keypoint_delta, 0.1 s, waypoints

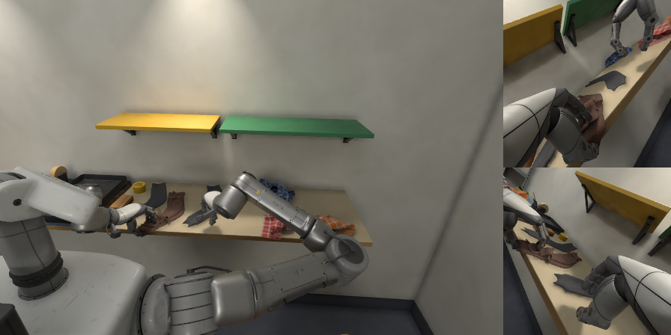R -145 559 771, -15 94 31, -42 -34 84, 31, tips 15 27 134, 24 74 135, 6 75 135, -11 75 131. L -382 615 779, 18 92 35, -43 39 -81, 43, tips 14 -21 134, 25 -80 135, 7 -81 135, -11 -81 131. Base. Camera 622, 1 42 91, 100 -2 0

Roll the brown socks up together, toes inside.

R499500499501500500502500501t499500500m500500500 L500501502497503494503500501t500501500i500500500m500500500r500499501 B500500500
